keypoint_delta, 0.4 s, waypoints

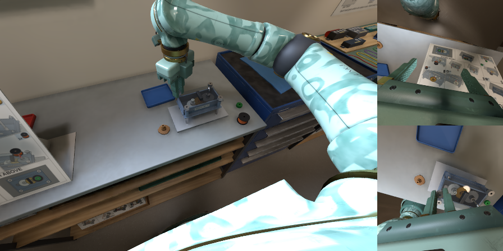R -34 322 361, 0 100 -1, 59 1 81, 16. L -422 173 88, 1 100 0, -94 1 -35, 110. Base. Head -21 55. Camera 1279, 0 82 57, 100 0 0

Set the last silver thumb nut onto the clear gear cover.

R498519535525501503476501503 L500500500 B500500500
